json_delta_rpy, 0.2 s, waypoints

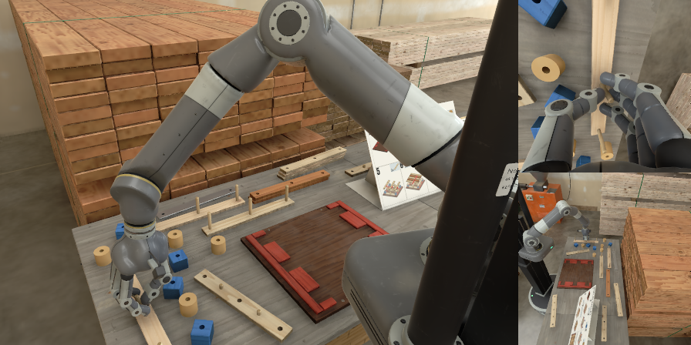R 320 548 60, -5 13 -99, -37 92 14, 4, tips 0 -11 174, 30 1 174, 0 16 180, -30 2 174. Base. Camera -314 426 701, 85 -19 -48, -22 -98 0

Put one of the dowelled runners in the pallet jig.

{"arm": {"position": {"x": 4.9, "y": -9.7, "z": 24.9}, "rotation": {"roll": 0.3, "pitch": 0.1, "yaw": -2.0}, "grip": 0.00, "thumb": {"thumb_x": 0.0, "thumb_y": 6.9, "thumb_z": -2.5}, "index": {"index_x": 0.0, "index_y": 1.0, "index_z": 0.5}, "middle": {"middle_x": 0.0, "middle_y": -16.2, "middle_z": -6.0}, "ring": {"ring_x": 0.0, "ring_y": 1.6, "ring_z": 1.5}}}
